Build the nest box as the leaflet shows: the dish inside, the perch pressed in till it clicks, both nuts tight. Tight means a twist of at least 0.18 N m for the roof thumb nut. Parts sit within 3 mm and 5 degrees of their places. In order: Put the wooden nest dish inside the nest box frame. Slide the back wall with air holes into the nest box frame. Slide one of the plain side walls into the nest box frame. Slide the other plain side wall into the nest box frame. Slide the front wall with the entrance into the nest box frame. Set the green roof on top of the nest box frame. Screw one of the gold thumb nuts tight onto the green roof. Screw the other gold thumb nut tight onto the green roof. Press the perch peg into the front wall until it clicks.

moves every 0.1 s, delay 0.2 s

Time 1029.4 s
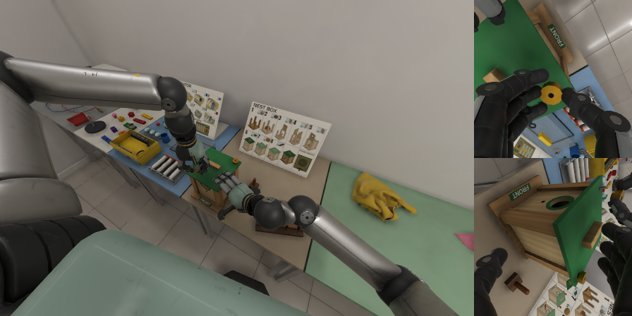C548 R494631328451561563462421548110t500436645i523563647m500563647r477563647e597618254 L464621345498600506410501457020t500518644i523486645m500480647r477487645e399527320 E520548

L488499508501456497500e490506494
L488499507501458497500e492506495
L488500507500462497500e492505495
L492505504500474498500
L497509501501485499500
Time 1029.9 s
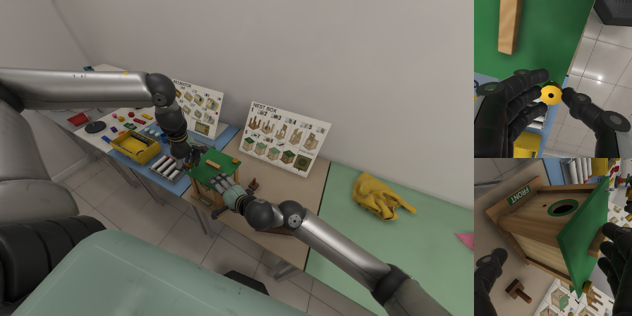C548 R491635329452561563463421549110t500436645i523563647m500563647r477563647e596619254 L456620350499600507472506404020t500518644i523486645m500480647r477487645e393530316 E520548

L500506500501494500500
Lt500494499i500501500m500512496
hold
hold
hold
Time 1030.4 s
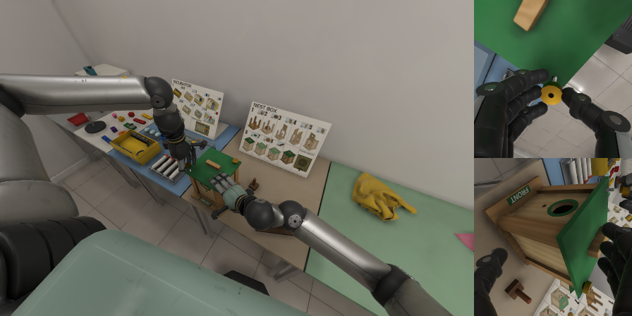C548 R492635329452561563463421549110t500436645i523563647m500563647r477563647e596619253 L454624352499600507498507400020t500518644i523486645m500480647r477487645e392532316 E520548

hold
R501499498 L502498498
Lt500492497i500501500r500501499
hold
hold
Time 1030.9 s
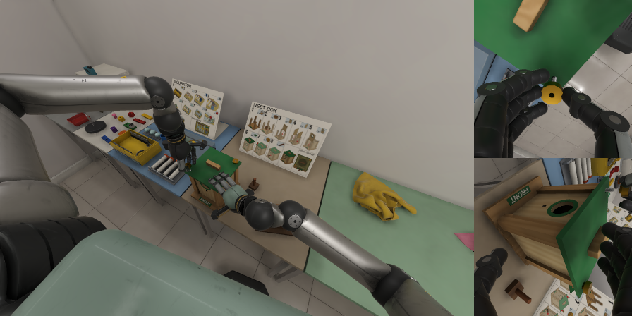C548 R492635329452561563463421549110t500436645i523563647m500563647r477563647e596619253 L454623352499600507498507400020t500519645i523487645m500481647r477487645e392532316 E520548

R498504502 L502500498499500500500
R495508506 L503502498
R493511509 L502503498500500501500
R493513509 L501503498
R495512505 L501503498
